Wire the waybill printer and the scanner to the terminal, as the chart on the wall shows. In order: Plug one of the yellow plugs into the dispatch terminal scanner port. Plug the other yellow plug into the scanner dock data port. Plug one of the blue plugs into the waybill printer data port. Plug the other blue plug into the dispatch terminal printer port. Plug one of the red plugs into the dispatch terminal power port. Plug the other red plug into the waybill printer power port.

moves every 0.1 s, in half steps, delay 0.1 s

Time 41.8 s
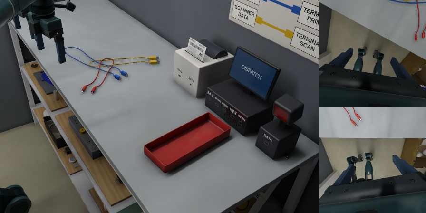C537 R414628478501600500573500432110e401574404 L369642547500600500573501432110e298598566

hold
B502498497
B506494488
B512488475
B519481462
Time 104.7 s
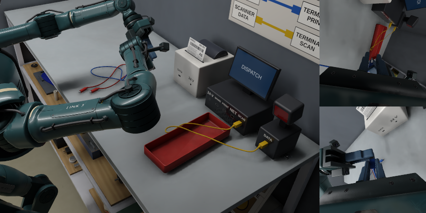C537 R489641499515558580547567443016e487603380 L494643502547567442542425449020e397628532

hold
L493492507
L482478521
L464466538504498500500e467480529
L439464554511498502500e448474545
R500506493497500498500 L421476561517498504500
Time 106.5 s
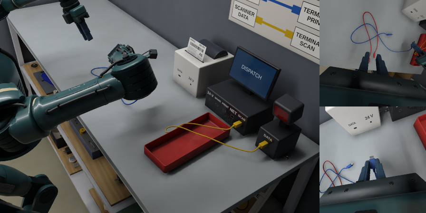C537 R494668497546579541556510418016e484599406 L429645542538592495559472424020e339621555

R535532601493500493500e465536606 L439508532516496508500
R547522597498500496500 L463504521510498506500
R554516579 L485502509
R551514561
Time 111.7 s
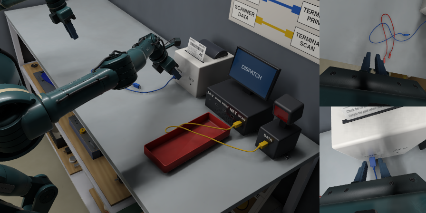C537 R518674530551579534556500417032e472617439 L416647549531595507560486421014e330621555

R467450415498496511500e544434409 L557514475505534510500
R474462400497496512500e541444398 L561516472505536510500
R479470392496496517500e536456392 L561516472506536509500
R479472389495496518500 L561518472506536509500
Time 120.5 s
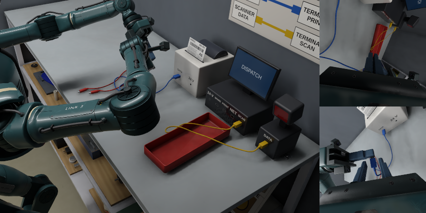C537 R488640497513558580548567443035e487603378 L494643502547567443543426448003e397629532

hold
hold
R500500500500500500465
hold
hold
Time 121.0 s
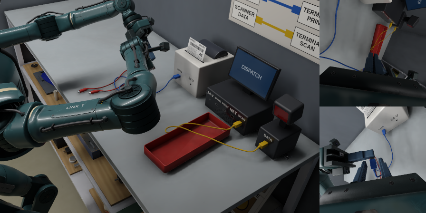C537 R488641498513558580548567443031e487603379 L494643502547567443543426448003e397630532

hold
hold
hold
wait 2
L500500500500500500517
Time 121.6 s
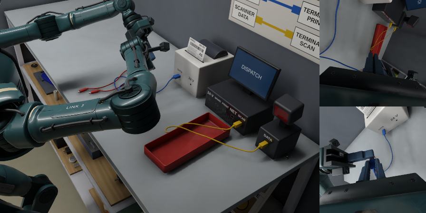C537 R488641498514558580548567443016e487603380 L494643502547567443543426448003e397629532

hold
hold
hold
hold
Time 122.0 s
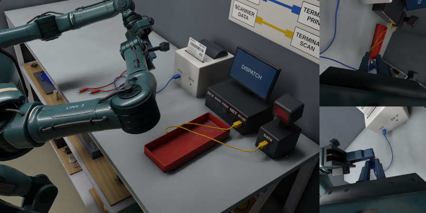C537 R488641498513558580548567443016e487603380 L494643502547567443543426448020e397629532

hold
L494492506
L483478520
L464466538503500499500
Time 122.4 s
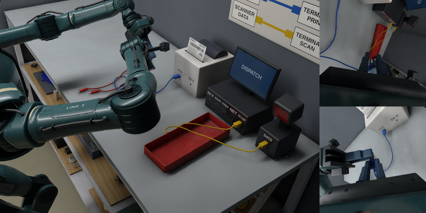C537 R488641498513558580548567443016e487603380 L493642503547567443543426448020e396629532

L441464555509498501500
R509506494497500498500 L421476561517496504500
R528516482492502495500 L408496562523496505500e420490558
R549530467483504489500 L400512559527496506500
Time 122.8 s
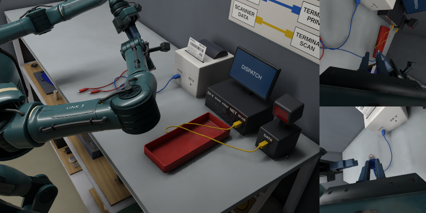C537 R490642497514559579549565442016e487603379 L480636514548572450545431443020e387627540

R567542455478504483500e497498486 L399518557529494507500
R580550449472504480500 L398518556528494508500
R585550445471506479500 L398520556528494508500
R587554442471506479500 L398520558528494511500
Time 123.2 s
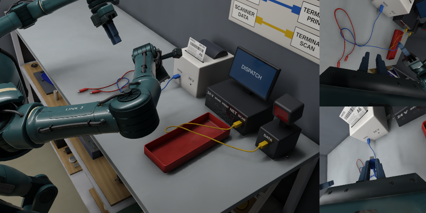C537 R504650488524569568554549431016e487604376 L459639526546582467550445433020e368626551

R586552444471506479500e499500497 L398520558528494511500
R586552444469506478500 L398518556528494511500
R586548444470504476500 L398520556527494513500e414492509
R587550446471504479500 L399518557527494513500e417492504
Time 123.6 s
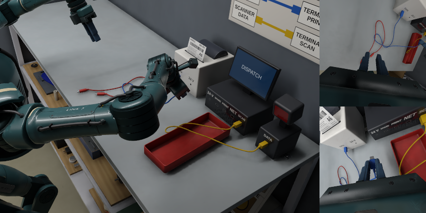C537 R522661476538577551557524421016e487605376 L437643538541590488557464426020e350626555

R587550454474506481500 L403516554526494512500e416490498
R579546473479504484500e511528524 L416514546521496511500e429496492
R571540496488502490500e513538532 L438510534515498510500
R558534513494502494500e510528540 L464506520510498506500
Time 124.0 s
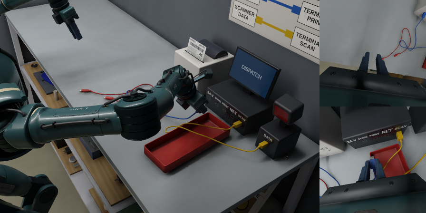C537 R540671468549579536556503417016e488608379 L418647548534594505562481423020e332624555

R542526520e506514539 L485504509
R524514518e503508528
R511506509 L500500500
hold
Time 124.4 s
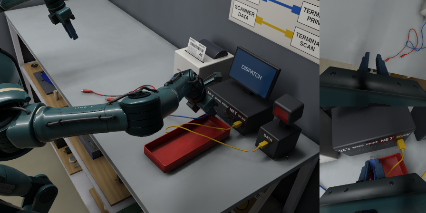C537 R548676472551579534555501417016e490612386 L415647550533594508562485423020e329624554

hold
R500498500
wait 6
R504502500
R509502501
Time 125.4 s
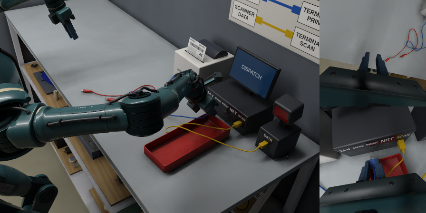C537 R548676472551579535555501417016e490613387 L415647550532594508562485423020e329624554

R511502502
R511500502498500499500
R511500502
R512500500
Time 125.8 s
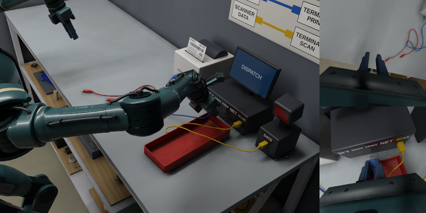C537 R550676472551579534555500417016e490613388 L415647550532594508562485423020e329624554

R512502500
R511502502499500502500
R511502502
R511500502
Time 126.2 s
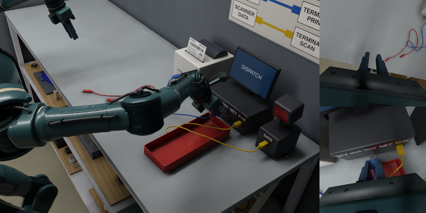C537 R552677472551579534555500417016e490614389 L415647550532594508562485423020e329624554

R509500504
R508500505
R508500505
R509500504
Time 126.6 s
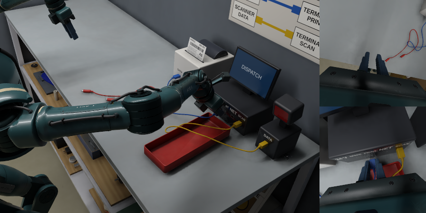C537 R554677473551579534555500417016e490615391 L415647550532594508562485423020e329624554

R511500505
R510500506
R509500508
R512502508
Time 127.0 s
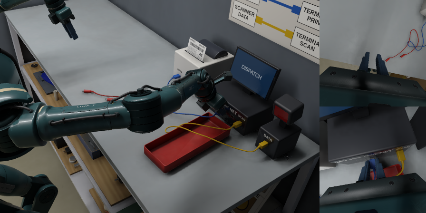C537 R556676474550580533555500417016e490616393 L415647550532594508562485423020e329624554

R515502510
R517502511
R519502512
R517502511
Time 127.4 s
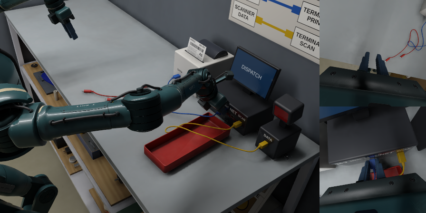C537 R557676475550580533555500417016e490616395 L415647550533594508562485423020e329624554

hold
hold
hold
R512502508
R507502504
